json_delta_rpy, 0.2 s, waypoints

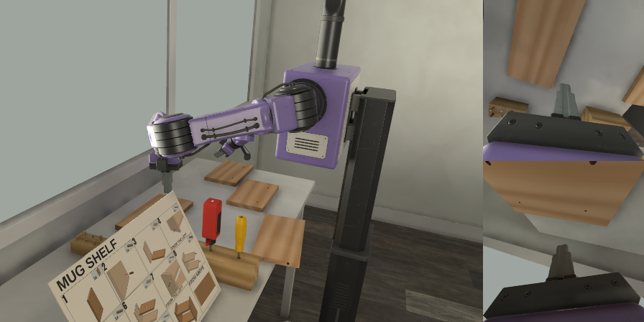R 532 -391 868, 70 -29 -65, 0 91 -41, 0. L 481 134 915, -8 -2 -100, -98 -20 8, 0. Base. Camera -124 1179 1458, 31 -89 -34, -93 -35 7

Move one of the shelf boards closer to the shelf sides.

{"right": {"position": {"x": 1.2, "y": 3.5, "z": -5.2}, "rotation": {"roll": 7.6, "pitch": 5.2, "yaw": -8.7}}, "left": {"position": {"x": 11.1, "y": 14.4, "z": -4.1}, "rotation": {"roll": 0.0, "pitch": -0.5, "yaw": -1.5}}, "base": {"forward": 0.1, "left": 0.0, "turn_left": 0.0}}
